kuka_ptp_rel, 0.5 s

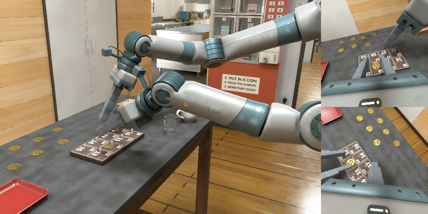R joints 59 42 -49 78 53 -76 -159, 807 -393 71, 46 3 -89, 6 -100 0, 0. L joints 53 -19 -33 50 29 -50 164, 808 -285 73, 51 -63 -59, -78 -63 0, 45. Torso joints 688. Camera 901 536 415, -28 -91 -32, -96 29 1

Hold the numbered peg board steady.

R: PTP_REL {A1 -0.10, A2 0.12, A3 0.00, A4 0.36, A5 -0.01, A6 -0.10, A7 0.22}
R: GRIP(0.4)
L: PTP_REL {A1 -0.03, A2 0.09, A3 -0.11, A4 0.16, A5 0.06, A6 -0.06, A7 0.09}
